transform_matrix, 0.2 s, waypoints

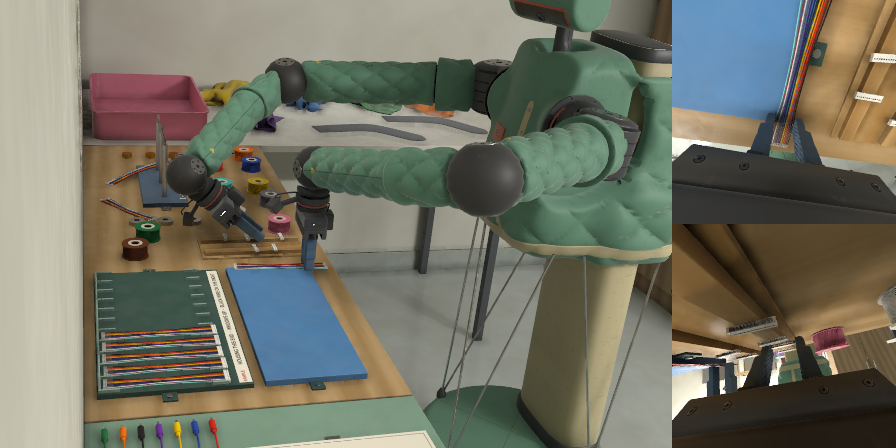R 721 -38 805, -77 6 -64, -9 -100 1, 32. L 643 122 804, 0 0 -100, -6 -100 0, 26. Base. Camera 1077 1688 1545, -28 -89 -37, -96 26 9
right matrix: 0.636 -0.090 -0.767 0.721 -0.065 -0.996 0.063 -0.038 -0.769 0.010 -0.639 0.805; gripper: 0.032
left matrix: 0.998 -0.062 -0.001 0.643 -0.062 -0.998 0.001 0.122 -0.001 -0.001 -1.000 0.804; gripper: 0.026
base: 0.000 0.000 0.000

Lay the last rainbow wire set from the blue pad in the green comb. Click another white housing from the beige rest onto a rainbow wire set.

right matrix: 0.639 -0.099 -0.763 0.721 -0.061 -0.995 0.078 -0.038 -0.767 -0.004 -0.642 0.804; gripper: 0.022
left matrix: 0.998 -0.063 -0.002 0.654 -0.063 -0.998 -0.004 0.122 -0.001 0.004 -1.000 0.846; gripper: 0.000
base: 0.000 0.000 0.001
